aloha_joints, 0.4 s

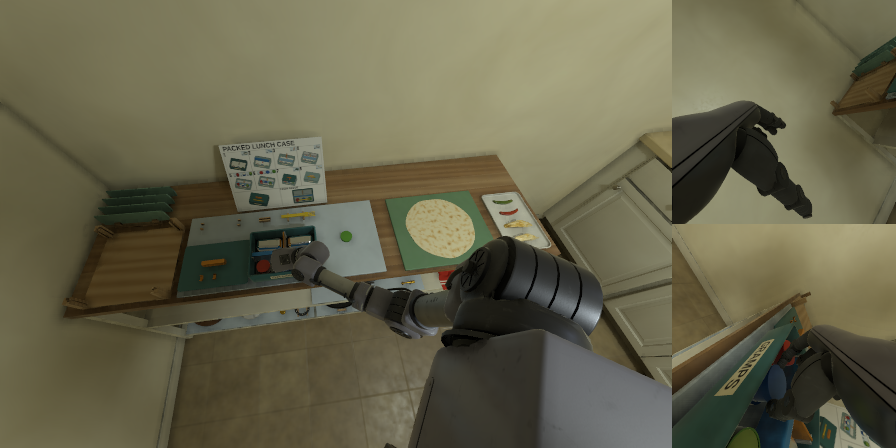R joints 3 3 79 23 -35 -64, 531 -274 77, 39 -28 -88, 71 69 10, 31, tips 13 13 124, 23 72 126, 5 45 63, -12 42 56, -28 40 51. L joints -32 7 139 153 41 -159, 386 238 296, 52 30 -80, -83 -7 -56, 96, tips 15 12 123, 26 -105 124, 5 -106 125, -16 -106 122, -40 -102 103. Torso joints 795. Base. Camera 191 -60 952, 23 -45 -86, -89 -46 0
[-0.550, 0.130, 2.419, 2.663, 0.718, -2.769, 1.00, 0.015, 0.012, 0.123, 0.026, -0.105, 0.124, 0.005, -0.106, 0.125, -0.016, -0.106, 0.122, -0.040, -0.102, 0.103, 0.057, 0.048, 1.386, 0.405, -0.615, -1.125, 0.32, 0.013, 0.013, 0.124, 0.023, 0.072, 0.126, 0.005, 0.045, 0.063, -0.012, 0.042, 0.056, -0.028, 0.040, 0.051, 0.795, 0.000, 0.000, 0.000]

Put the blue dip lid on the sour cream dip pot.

[-0.550, 0.129, 2.419, 2.664, 0.718, -2.769, 1.00, 0.015, 0.012, 0.123, 0.026, -0.105, 0.124, 0.005, -0.106, 0.125, -0.016, -0.106, 0.122, -0.040, -0.102, 0.103, 0.060, 0.054, 1.377, 0.417, -0.609, -1.133, 0.16, 0.016, 0.026, 0.123, 0.022, 0.062, 0.123, 0.005, 0.045, 0.063, -0.012, 0.042, 0.056, -0.027, 0.040, 0.051, 0.795, 0.000, 0.000, 0.000]
